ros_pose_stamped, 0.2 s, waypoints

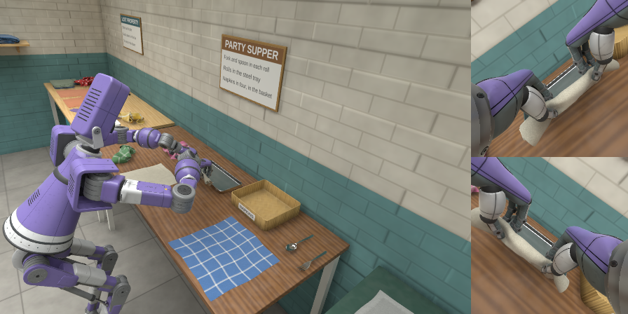R 641 -51 102, 22 11 -97, 95 19 24, 5, tips 15 32 126, 21 53 126, 4 52 126, -13 48 122. L 641 64 102, 22 -11 -97, -94 23 -24, 10, tips 15 -29 125, 22 -56 126, 4 -54 126, -13 -48 122. Base. Camera -105 -1197 937, 57 68 -46, 79 -61 7
right_pose: {position: {x: 0.6406, y: -0.0514, z: 0.1021}, orientation: {x: 0.628, y: 0.769, z: 0.111, w: 0.051}}
right_gripper: {position: 0.0049}
right_thumb: {thumb_x: 0.0152, thumb_y: 0.0321, thumb_z: 0.1261}
right_index: {index_x: 0.0209, index_y: 0.0525, index_z: 0.1261}
right_middle: {middle_x: 0.0036, middle_y: 0.0515, middle_z: 0.1258}
right_ring: {ring_x: -0.0131, ring_y: 0.0475, ring_z: 0.1221}
left_pose: {position: {x: 0.6413, y: 0.0641, z: 0.1016}, orientation: {x: -0.610, y: 0.782, z: -0.111, w: 0.055}}
left_gripper: {position: 0.0104}
left_thumb: {thumb_x: 0.0154, thumb_y: -0.0295, thumb_z: 0.1253}
left_index: {index_x: 0.0215, index_y: -0.0557, index_z: 0.1259}
left_middle: {middle_x: 0.0045, middle_y: -0.0540, middle_z: 0.1261}
left_ring: {ring_x: -0.0131, ring_y: -0.0482, ring_z: 0.1222}
base: {forward: 0.0000, left: 0.0000, turn_left: 0.000}

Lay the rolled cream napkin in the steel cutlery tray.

right_pose: {position: {x: 0.6401, y: -0.0523, z: 0.1025}, orientation: {x: 0.628, y: 0.769, z: 0.112, w: 0.051}}
right_gripper: {position: 0.0000}
right_thumb: {thumb_x: 0.0171, thumb_y: 0.0544, thumb_z: 0.1191}
right_index: {index_x: 0.0199, index_y: 0.0404, index_z: 0.1213}
right_middle: {middle_x: 0.0041, middle_y: 0.0464, middle_z: 0.1234}
right_ring: {ring_x: -0.0129, ring_y: 0.0466, ring_z: 0.1217}
left_pose: {position: {x: 0.6408, y: 0.0632, z: 0.1020}, orientation: {x: -0.610, y: 0.782, z: -0.111, w: 0.056}}
left_gripper: {position: 0.0000}
left_thumb: {thumb_x: 0.0166, thumb_y: -0.0487, thumb_z: 0.1196}
left_index: {index_x: 0.0207, index_y: -0.0453, index_z: 0.1220}
left_middle: {middle_x: 0.0047, middle_y: -0.0482, middle_z: 0.1236}
left_ring: {ring_x: -0.0129, ring_y: -0.0474, ring_z: 0.1219}
base: {forward: 0.0103, left: 0.0151, turn_left: 0.000}
